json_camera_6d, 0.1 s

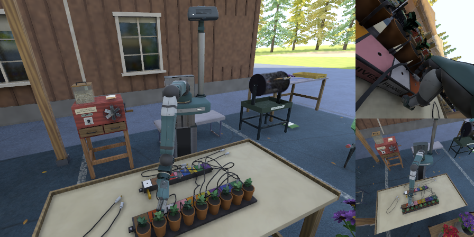R -81 422 782, -23 97 1, 7 3 -100, 46, tips 15 5 121, 15 89 123, 7 43 74. Base. Camera 712, -5 -93 -37
{"arm": {"position": [-0.081, 0.422, 0.782], "rotation": [0.972, 0.224, 0.071, 0.067, 0.027, -0.997], "gripper": 0.046, "thumb": [0.015, 0.005, 0.121], "index": [0.015, 0.089, 0.123], "middle": [0.007, 0.043, 0.074]}, "base": [0.000, 0.000, 0.000]}

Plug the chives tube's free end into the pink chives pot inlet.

{"arm": {"position": [-0.083, 0.425, 0.785], "rotation": [0.970, 0.232, 0.074, 0.070, 0.026, -0.997], "gripper": 0.046, "thumb": [0.015, 0.005, 0.121], "index": [0.015, 0.088, 0.123], "middle": [0.007, 0.043, 0.074]}, "base": [0.000, 0.000, 0.000]}
